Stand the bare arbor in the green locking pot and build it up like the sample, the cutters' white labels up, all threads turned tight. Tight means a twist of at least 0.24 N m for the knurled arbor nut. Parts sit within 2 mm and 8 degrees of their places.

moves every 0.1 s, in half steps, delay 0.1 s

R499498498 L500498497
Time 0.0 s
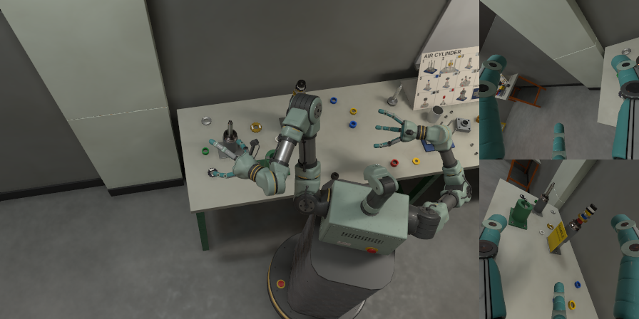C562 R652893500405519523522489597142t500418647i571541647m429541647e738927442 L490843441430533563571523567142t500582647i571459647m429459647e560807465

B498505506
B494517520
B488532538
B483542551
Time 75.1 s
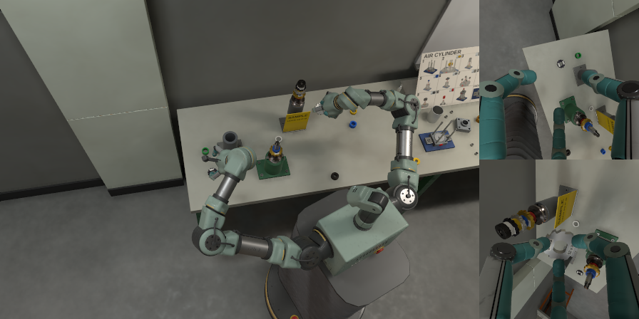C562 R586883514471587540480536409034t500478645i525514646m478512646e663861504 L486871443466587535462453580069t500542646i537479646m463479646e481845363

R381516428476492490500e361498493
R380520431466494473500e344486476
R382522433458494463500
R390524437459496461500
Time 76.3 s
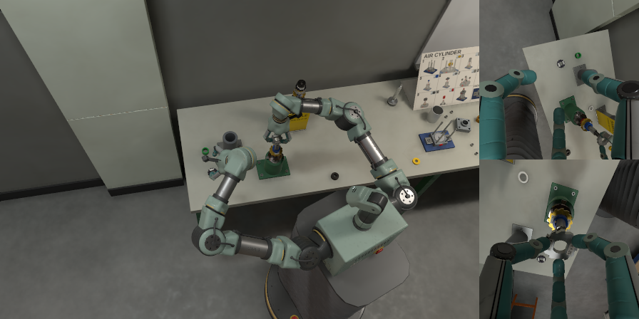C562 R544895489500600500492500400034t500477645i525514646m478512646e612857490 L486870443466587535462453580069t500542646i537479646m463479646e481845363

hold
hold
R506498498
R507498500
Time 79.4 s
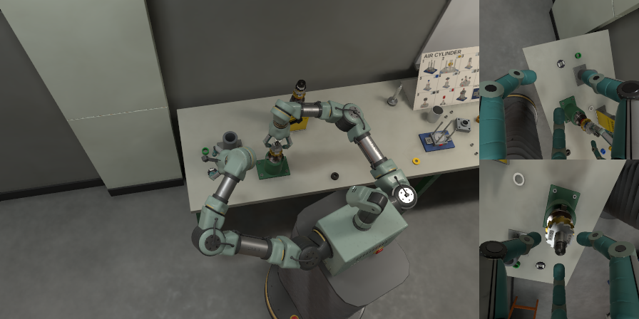C562 R546901490500600501491501400057t500463647i532518647m469518647e615860493 L486871443466587535462453580069t500542646i537479646m463479646e481845363

R572424544525498531500
R592456559535498541500
R608490570542500541500
R613508573545500534500e650560546
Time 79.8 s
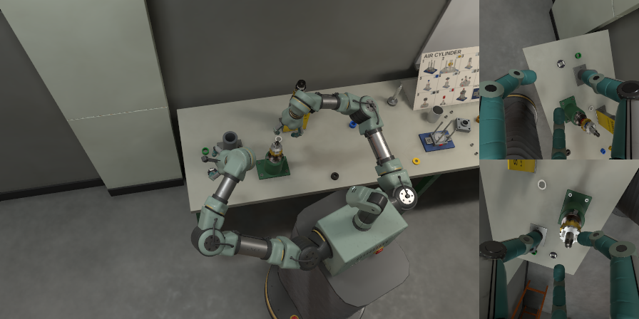C562 R559888499479596518491516402057t500464647i532518647m468519647e639860502 L486871443466587535462453580069t500542646i537479646m463479646e481845363

R611522575537500520500
R610530576526500506500
R608536577518502494500
R609542579513502488500
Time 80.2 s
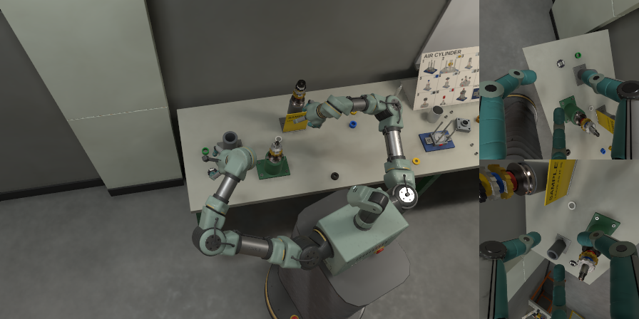C562 R579893514468587538488536408057t500464647i532518647m468519647e663869506 L486871443466587535462453580069t500542646i537479646m463479646e481845362

R608548577509502486500
R608552577508502484500
R605554577508502484500
R604556575508502487500
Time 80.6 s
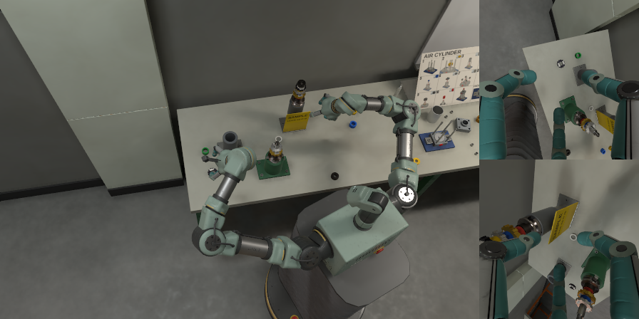C562 R599902529476586544490543410057t500464647i532518647m468519647e681874504 L486871443466587535462453580069t500542646i537479646m463479646e481845362

R603558573508502487500
R602562572508502487500
R599566571507502485500
R599568571505502486500
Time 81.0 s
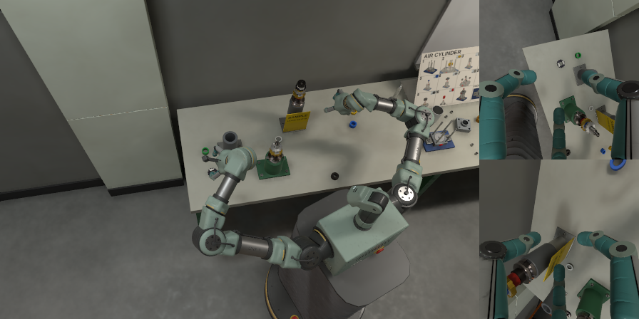C562 R618913543484586549493548413057t500464647i532518647m468519647e695881499 L486871443466587535462453580069t500542646i537479646m463479646e481845362

R596570571494500485500
R593572570479500485500
R584570565464500484500
R574564557453500487500
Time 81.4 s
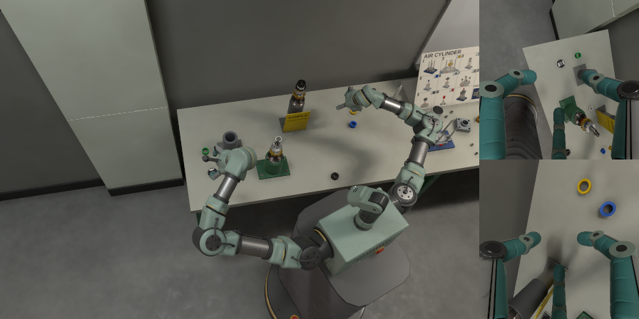C562 R636927557493590542498542409057t500464647i532518647m468519647e700885497 L487870443466587535462453580069t500542646i537479646m463479646e481845363

R562560551450500489500
R555558544455500493500
R548560539461500494500
R542558531469498495500
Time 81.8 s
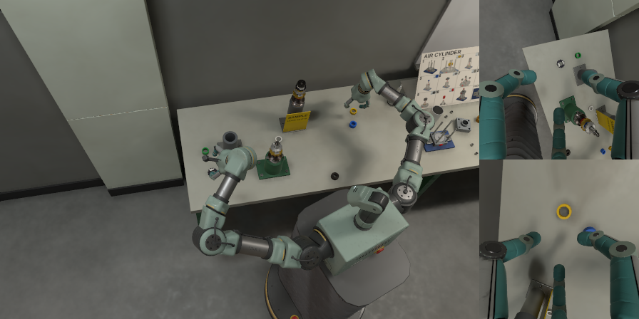C562 R648940566499599512500512401057t500464647i532518647m468519647e689885502 L486871444466587535462453580069t500542646i537479646m463479646e481845363

R531554519480498497500
R520542510492500499500
R510524503497500500500
hold
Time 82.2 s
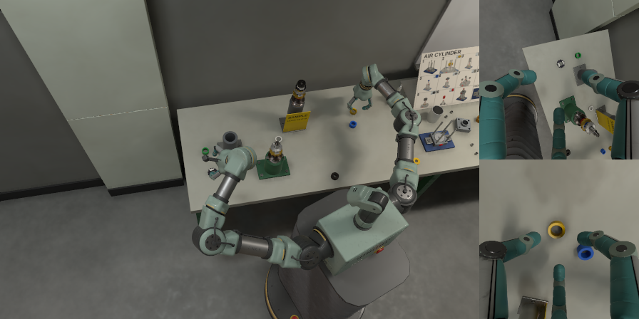C562 R653950569500600500501500400057t500464647i532518647m468519647e681888504 L486871443466587535462453580069t500542646i537479646m463479646e481845362

hold
hold
hold
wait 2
R499496496
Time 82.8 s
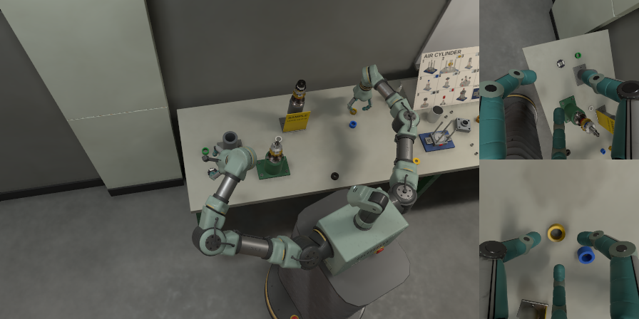C562 R653950569500600500501500400057t500464647i532518647m468519647e681888504 L486871443466587535462453580069t500542646i537479646m463479646e481845362

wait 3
R499516498t500502500i497499500m502498500
R498536501t500510498i488493497m512493497
R498554501t500505499i494497499m506497499
R498556501t500499501i502501501m499501501
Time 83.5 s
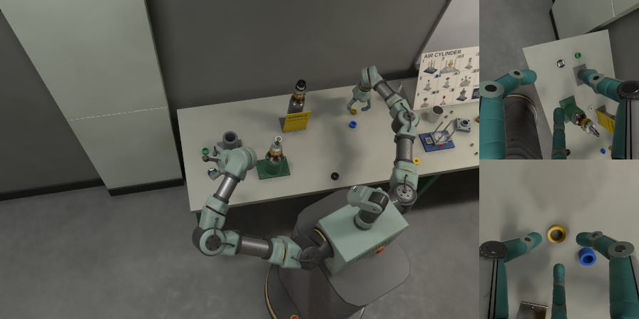C562 R653955570500600500501500400043t500469646i525515645m474515645e679892505 L487870443466587535462453580069t500542646i537479646m463479646e481845362

R499550498t500495501
R500538497m496502501
R502522496t500499500i502501500
hold
